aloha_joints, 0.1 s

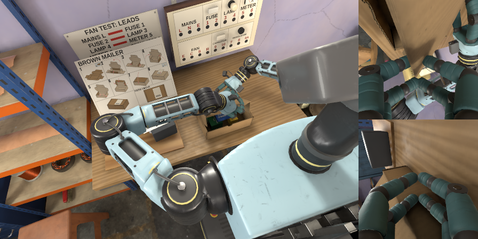R joints 59 28 -72 58 -55 71 -92, 525 -41 823, -19 83 -53, 12 -52 -85, 0, tips 18 -8 131, 19 7 131, -19 8 131, -19 -8 131. L joints 85 39 -98 124 -116 37 88, 397 -69 925, 21 -71 -67, 95 0 30, 7, tips 18 13 125, 19 -10 125, -19 -5 123, -19 5 123. Torso joints 651. Base. Camera -27 224 1559, 57 -6 -82, -28 -95 -12
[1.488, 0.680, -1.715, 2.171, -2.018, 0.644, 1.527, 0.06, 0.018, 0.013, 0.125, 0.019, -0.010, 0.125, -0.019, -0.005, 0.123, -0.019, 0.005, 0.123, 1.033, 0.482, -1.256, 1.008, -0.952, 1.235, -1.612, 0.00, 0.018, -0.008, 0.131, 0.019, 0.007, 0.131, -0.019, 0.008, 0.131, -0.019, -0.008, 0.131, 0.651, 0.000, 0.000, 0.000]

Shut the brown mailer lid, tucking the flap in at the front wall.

[1.367, 0.694, -1.735, 2.259, -2.456, 0.693, 1.689, 0.00, 0.018, 0.008, 0.124, 0.019, -0.001, 0.122, -0.019, 0.003, 0.120, -0.019, -0.003, 0.120, 1.034, 0.482, -1.256, 1.007, -0.951, 1.236, -1.611, 0.00, 0.019, 0.012, 0.117, 0.019, -0.024, 0.107, -0.019, -0.023, 0.108, -0.019, 0.022, 0.108, 0.651, 0.000, 0.000, 0.000]
